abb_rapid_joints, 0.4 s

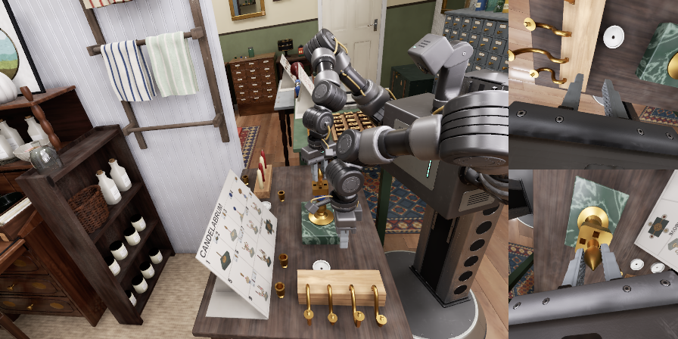R joints 141 8 -121 115 -48 37 -84, 427 -72 235, 0 0 -100, 98 19 0, 25. L joints 134 21 -126 117 -56 28 -17, 465 178 186, 0 0 -100, -32 -95 0, 31. Torso joints 580. Base. Camera 728 692 780, -9 -85 -51, -97 19 -15
T_ROB_R: MoveAbsJ [141.3,7.7,-120.7,114.9,-48.2,37.0,-83.9], vmax, fine, tool0;
T_ROB_R: g_MoveTo 25.0;
T_ROB_L: MoveAbsJ [134.0,21.1,-126.2,117.2,-55.9,28.2,-17.1], vmax, fine, tool0;
T_ROB_L: g_MoveTo 30.9;
Set_torso [579.9];
Set_base [0.0,0.0,0.0];

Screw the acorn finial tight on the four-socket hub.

T_ROB_R: MoveAbsJ [138.2,9.3,-116.6,114.7,-53.3,35.9,-27.8], vmax, fine, tool0;
T_ROB_R: g_MoveTo 13.0;
T_ROB_L: MoveAbsJ [133.8,21.1,-126.3,117.3,-55.8,27.9,-17.0], vmax, fine, tool0;
Set_torso [581.5];
